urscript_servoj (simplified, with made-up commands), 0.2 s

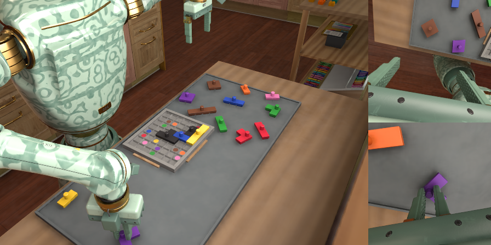R joints 109 49 -117 87 -107 82 -105, 553 -326 834, 0 0 -100, 89 46 0, 17. L joints 118 87 -81 137 159 -134 102, 321 351 1022, 0 0 -100, 0 -100 0, 110. Torso joints 248. Base. Camera 929 -578 1491, -47 63 -62, 82 57 -3
right: servoj([1.9031, 0.8562, -2.0385, 1.5171, -1.8697, 1.4278, -1.8409])
right: rq_move(217)
left: servoj([2.0548, 1.5270, -1.4214, 2.3977, 2.7734, -2.3428, 1.7889])
left: rq_move(0)
set_torso([0.248])
set_base([0.000, 0.000, 0.0000])

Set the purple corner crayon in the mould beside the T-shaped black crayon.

right: servoj([1.8961, 0.8527, -2.0387, 1.5112, -1.8688, 1.4224, -1.8402])
right: rq_move(233)
left: servoj([2.0554, 1.5241, -1.4211, 2.3956, 2.7752, -2.3444, 1.7910])
set_base([0.000, 0.000, -0.0001])
